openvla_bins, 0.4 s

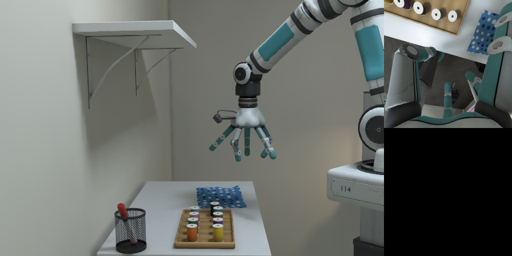R 175 83 1453, 1 99 13, 65 -11 75, 84, tips 0 -50 146, 113 -37 129, 29 41 146, -30 41 146, -112 -37 130. Camera 1410, -2 -99 -12

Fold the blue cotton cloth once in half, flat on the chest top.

147 122 114 127 137 130 137 128 128 128 128 128 128 128 128 128 128 128 128 128 128 128
